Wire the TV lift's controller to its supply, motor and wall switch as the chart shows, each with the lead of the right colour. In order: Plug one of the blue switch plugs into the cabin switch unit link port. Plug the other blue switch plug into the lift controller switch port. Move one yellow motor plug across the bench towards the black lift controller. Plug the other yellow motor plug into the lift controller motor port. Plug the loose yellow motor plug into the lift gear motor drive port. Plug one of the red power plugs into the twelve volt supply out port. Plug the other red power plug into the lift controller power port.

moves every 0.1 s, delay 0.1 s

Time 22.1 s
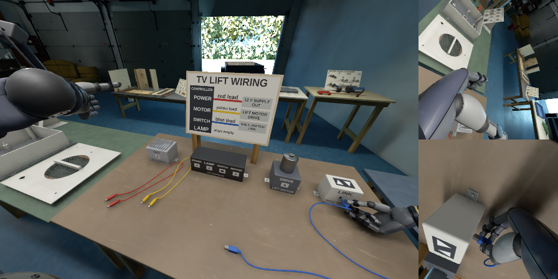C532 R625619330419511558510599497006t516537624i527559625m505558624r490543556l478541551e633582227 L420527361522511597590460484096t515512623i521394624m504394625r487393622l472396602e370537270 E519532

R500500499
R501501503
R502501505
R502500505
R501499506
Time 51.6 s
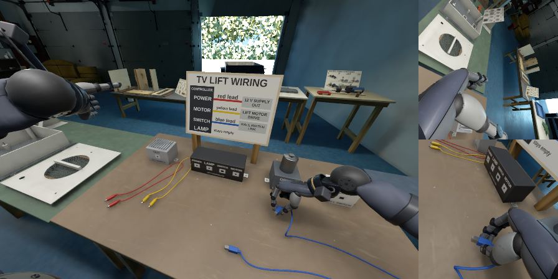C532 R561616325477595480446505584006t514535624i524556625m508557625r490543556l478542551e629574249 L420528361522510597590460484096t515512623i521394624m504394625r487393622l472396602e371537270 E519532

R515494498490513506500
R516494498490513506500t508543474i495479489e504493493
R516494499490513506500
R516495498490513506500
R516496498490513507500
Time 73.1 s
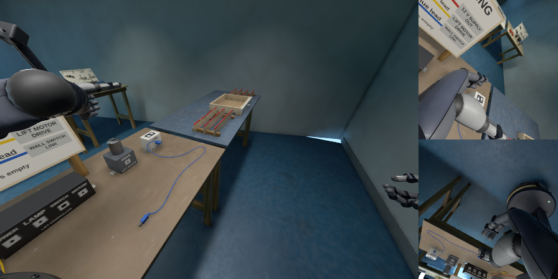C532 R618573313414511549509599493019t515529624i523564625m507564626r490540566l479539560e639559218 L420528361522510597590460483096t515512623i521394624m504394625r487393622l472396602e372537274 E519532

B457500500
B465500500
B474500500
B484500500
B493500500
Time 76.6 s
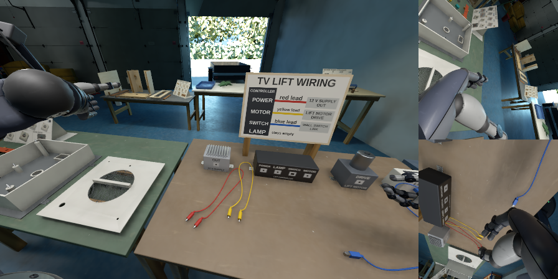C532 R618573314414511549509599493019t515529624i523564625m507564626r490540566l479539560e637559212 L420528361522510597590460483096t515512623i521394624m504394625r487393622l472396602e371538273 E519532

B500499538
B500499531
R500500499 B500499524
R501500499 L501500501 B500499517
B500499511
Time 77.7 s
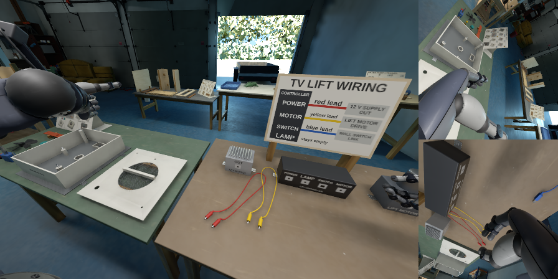C532 R618573313414511549509599493019t515529624i523564625m507564626r490540566l479539560e637559214 L420528361522510597590460483096t515512623i521394624m504394625r487393622l472396602e371537270 E519532

E465515
E432529
E403542
E387549
E388549
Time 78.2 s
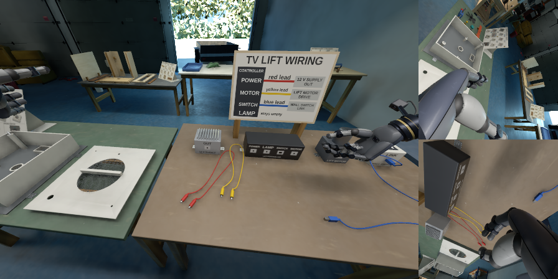C539 R587570346403511521511599496019t515529624i523564625m507564626r490540566l479539560e635556257 L384525332492510599591460511096t515512623i521394624m504394625r487393622l472396602e364534231 E501540

E408540
E441525
hold
hold
hold
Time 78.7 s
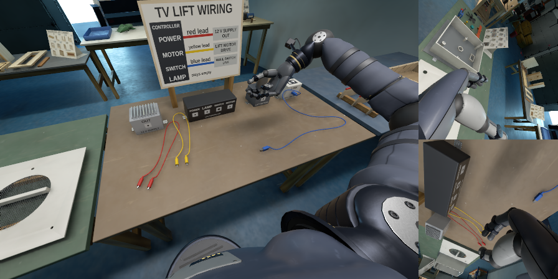C549 R536567372402511482511599501019t515529624i523564625m507564626r490540566l479539560e615553309 L354522282455510589580460545096t515512623i521394624m504394625r487393622l472396602e374531181 E479549

hold
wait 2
R501500499502499499500t500497500i500503500m500503500
R502501498504497499500
R505502497506494498500
R507503496509491496500
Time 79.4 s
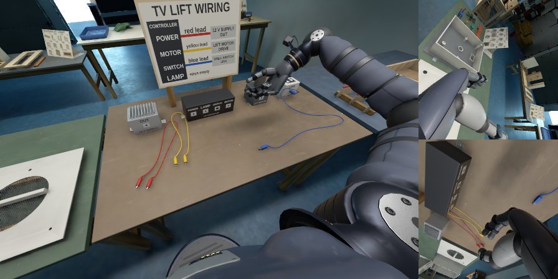C549 R536567372403513479512599505024t515527624i523567625m507567626r490540566l479539560e614553309 L353522281454510588580460546096t515512623i521394624m504394625r487393622l472396602e374531180 E478549

R507503496512490495500
R508504494513489495500
R508504494512489495500
R508504494512489494500
R508505494513489494500
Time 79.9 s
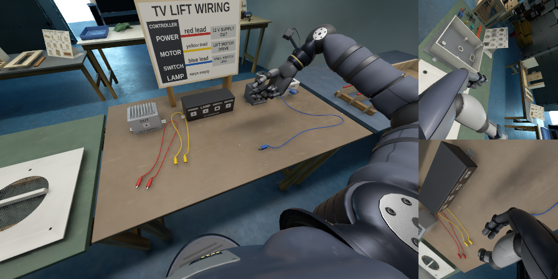C549 R541570369411528465518594530025t515527624i523567625m507567626r490540566l479539560e615552308 L353522281454510588580460546096t515512623i521394624m504394625r487393622l472396602e374531180 E478549

R508505494513489495500
R507505493512489495500
R507506493512489495500
R507507494513488495500
R508508494513488495500
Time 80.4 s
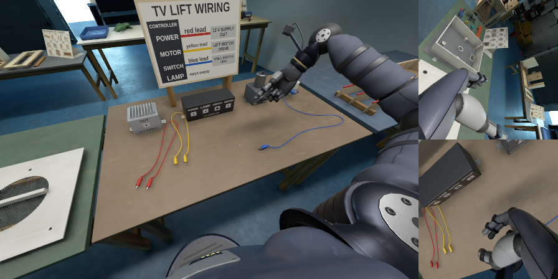C549 R545574365423547456518581556025t515527624i523567625m507567626r490540566l479539560e618552305 L353522281454510588580460546096t515512623i521394624m504394625r487393622l472396602e374531180 E478549

R508508493512489495500
R508508493512489495500
R507509493513489495500
R507510493513489495500
R507511493513489495500
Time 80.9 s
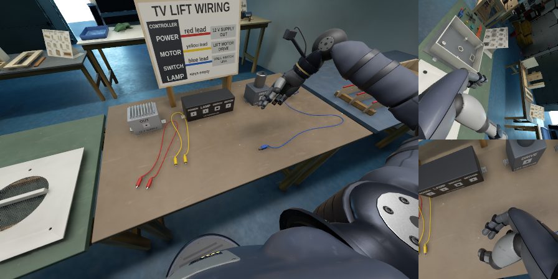C549 R550580361439565454510563577025t515527624i523567625m507567626r490540566l479539560e621552299 L353522281454510588580460546096t515512623i521394624m504394625r487393622l472396602e374531180 E478549

R508512492512489494500
R508512492512489494500
R507512493513489495500
R507514492513489495500
R508515491512489495500
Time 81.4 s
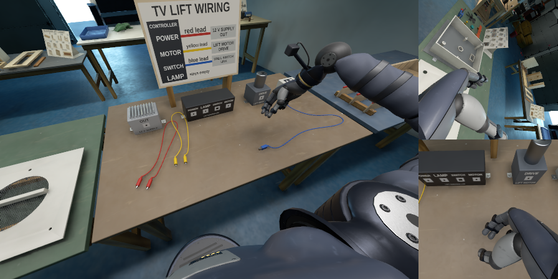C549 R555587357456581461497542591025t515527624i523567625m507567626r490540566l479539560e626552291 L353522281454510588580460546096t515512623i521394624m504394625r487393622l472396602e374531180 E478549

R508515492512489495500
R507515492513489495500
R507516492513489495500
R508516492512489495500
R508517492512489495500e506499480
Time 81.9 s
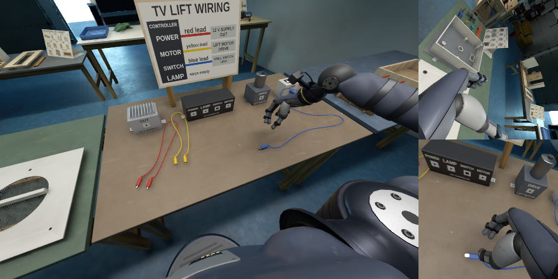C549 R560596353472593475480520596025t515527624i523567625m507567626r490540566l479539560e629550281 L353522281454510588580460546096t515512623i521394624m504394625r487393622l472396602e374531180 E478549

R508518491513489495500e505501479
R507516492512490496500e504498480
R506514493510491496500
R505511494507493497500
R503507496505496498500
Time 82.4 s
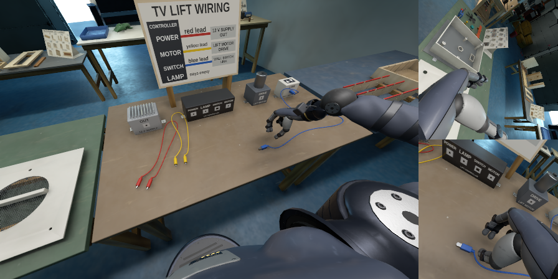C549 R564606349484598491462503593025t515527624i523567625m507567626r490540566l479539560e632549270 L353522281454510588580460546096t515512623i521394624m504394625r487393622l472396602e374531180 E478549

hold
R500501500500499500500
hold
R500500500500500500500
hold
R499500499
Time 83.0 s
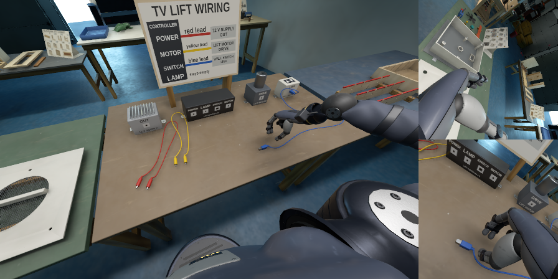C549 R565607349485599493460500592025t515527624i523567625m507567626r490540566l479539560e632549268 L353522281454510588580460546096t515512623i521394624m504394625r487393622l472396602e374531180 E478549

R497504499
R495508498
R492514495
R490519494500499500500
R491519495
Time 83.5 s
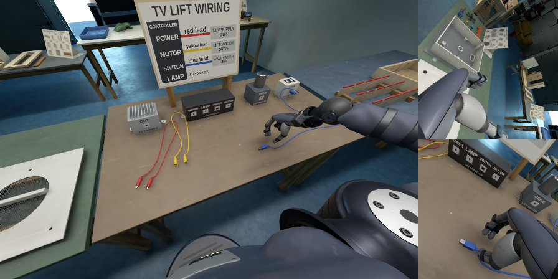C549 R563610348485599493460500592025t515527624i523567625m507567626r490540566l479539560e632548269 L353522281454510588580460546096t515512623i521394624m504394625r487393622l472396602e374531180 E478549

R494517496
R497516498
R498514499
R499510500
R500506500t500504500i500497500m500495500
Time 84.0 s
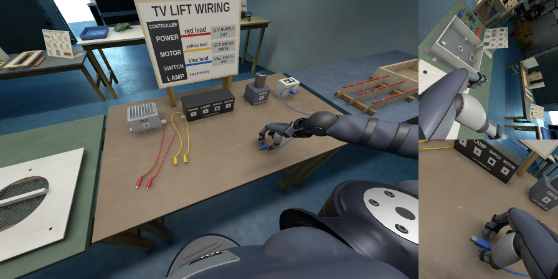C549 R560620346485599493459500591025t515527624i523567625m507567626r490540566l479539560e631549273 L353522281454510588580460546096t515512623i521394624m504394625r487393622l472396602e374531180 E478549

R500504500t500505500i500496500m500494500
Rt500505500i500496500m500494499
Rt500504500i500496500m500494500
Rt500504500i500496500m500495500
Rt500504500i500496500m500495500
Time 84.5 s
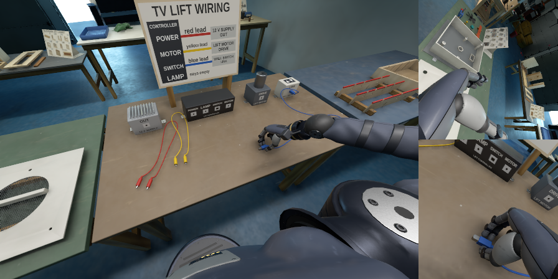C549 R560622346485599493459500591014t515532624i523562625m507560625r490540566l479539560e631549274 L353522281454510588580460546096t515512623i521394624m504394625r487393622l472396602e374531180 E478549

Rt500499500i500496500m499500500
Ri500495500
Rt501510497i500497499m500495498l500500499
Rt503529489i498490496m499486494r500500498l500500498
R501497500t506543478i496483491m499480489r500500497l500500497
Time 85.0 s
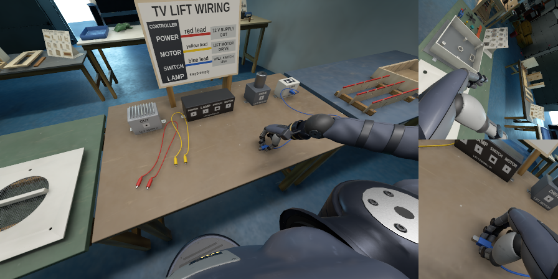C549 R560622346485599493459500591010t515532624i524557626m506557625r490540566l479539560e631549274 L353522281454510588580460546096t515512623i521394624m504394625r487393622l472396602e374531180 E478549

R501492500t506545473i496478489m498477486r500500497
R500485501500501500500t506543474r500500497l501501497
R499481502498502500500i498476488r500500497
R496481504495504502500t505542475r500500497l501501498
R493484508493506504500r500500497l500500498
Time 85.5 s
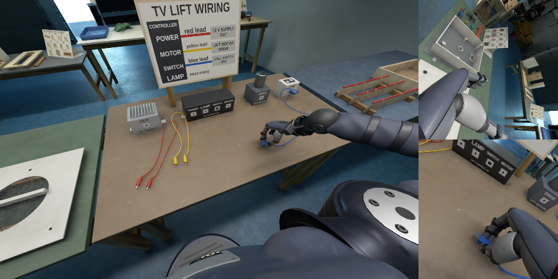C549 R560616346485599492461501592006t516537624i522559625m507557625r490540561l479540555e631548272 L353522281454510588580460546096t515512623i521394624m504394625r487393622l472396602e374531180 E478549

R491489511490509504500i494478489l500500498
R490492512487511505500t505543474r500501497l500500498
R489493512487511505500
R489493511488511505500
R489494511488511505500r499501499l500501499
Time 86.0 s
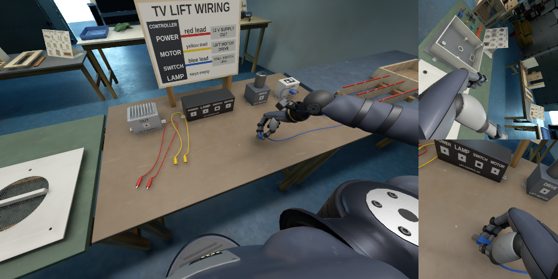C549 R554610351474594476476517596006t516536624i525557625m507557625r490541557l479540552e629551282 L353522281454511588580460546096t515512623i521394624m504394625r487393622l472396602e374531180 E478549

R490495512487511505500
R490496512487511506500
R489496511488511506500r500502499l500501499
R489497510488511505500
R489497511487511505500
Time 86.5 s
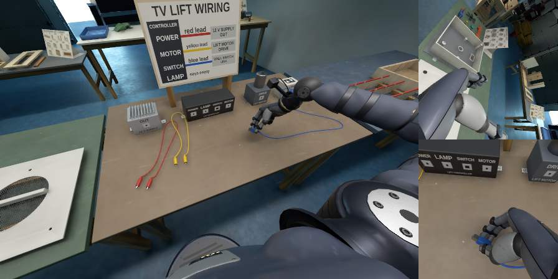C549 R548607357458582462493539592006t516536624i525557625m507557625r490542556l478542551e625553293 L353522281454511588580460546096t515512623i521394624m504394625r487393622l472396602e374531180 E478549

R490498511487511505500
R490499511487511505500
R490500511488511505500
R489500510488511505500
R489501510487511506500
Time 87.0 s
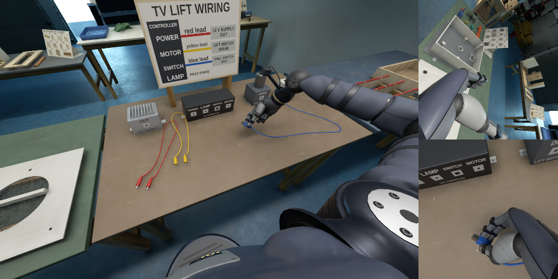C549 R541605363441567454507560579006t516536624i525557625m507557625r490543556l478542551e619555302 L353522281454510588580460546096t515512623i521394624m504394625r487393622l472396602e374531180 E478549

R489502510487511506500
R490503510488511505500
R490504510488511505500e492499511
R489504510487511505500e490500512
R489504510487511505500
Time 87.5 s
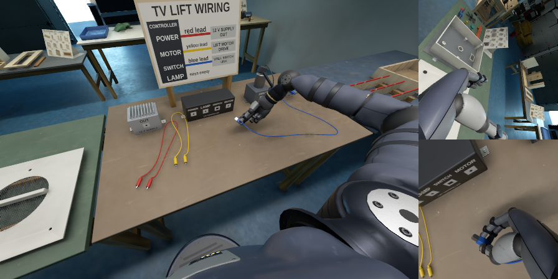C549 R535606368425548454515579560006t516536624i525557625m507557625r490543556l478542551e614557309 L353522281454510588580460546096t515512623i521394624m504394625r487393622l472396602e374531180 E478549

R490506509488511505500
R490507509488512506500
R489507509487512506500
R489507509487511505500
R489507509488511505500
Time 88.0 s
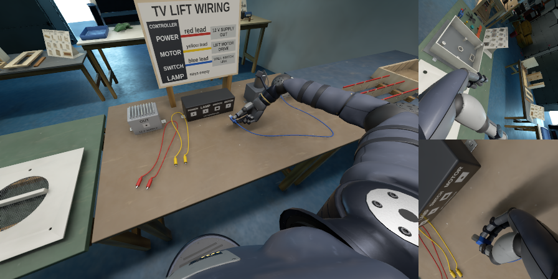C549 R528608374412529463516592535006t516536624i525557625m507557625r490543556l478542551e609560315 L353522281454510588580460546096t515512623i521394624m504394625r487393622l472396602e374531180 E478549

R489507509488511505500
R490507508488510505500
R491506507490509505500
R493505505493507503500
R496502503495504502500
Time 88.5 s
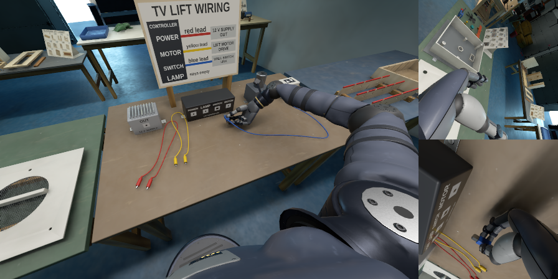C549 R522612379404513476511599510006t516536624i525557625m507557625r490543556l478542551e604564319 L353522281454510588580460546096t515512623i521394624m504394625r487393622l472396602e374531180 E478549

R498501501
hold
R500500500
hold
R500500501
R498501504500501500500
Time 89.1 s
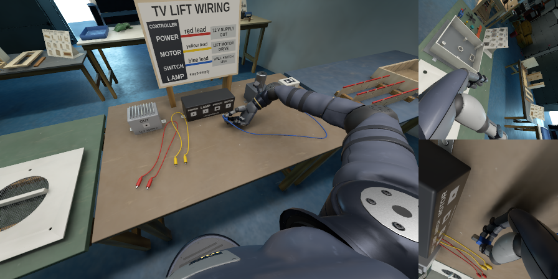C549 R521612381403510479510599505006t516536624i525557625m507557625r490543556l478542551e603565319 L353522281454510588580460546096t515512623i521394624m504394625r487393622l472396602e374531180 E478549

R496502509
R494503516t504542475i494477489
R492504521
R491504522
R492504519
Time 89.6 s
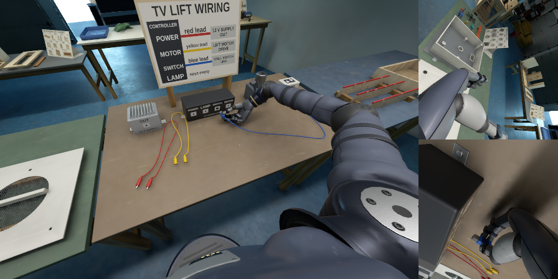C549 R518614388403510480509599505006t515536624i523557625m507557625r490543556l478542551e597567324 L353522281454511588579460546096t515512623i521394624m504394625r487393622l472396602e374531180 E478549

R495502513
R497500507
R498499505
R498500505
R499500505
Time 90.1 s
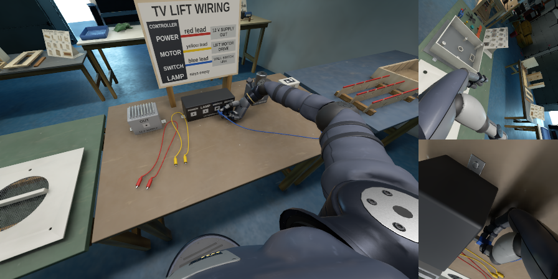C549 R515614394403510480509599505006t515536624i523557625m507557625r490543556l478542551e590568328 L353522281454510588580460546096t515512623i521394624m504394625r487393622l472396602e374531180 E478549

R498500504
R498500503
R499499503
R499499503
R499500504
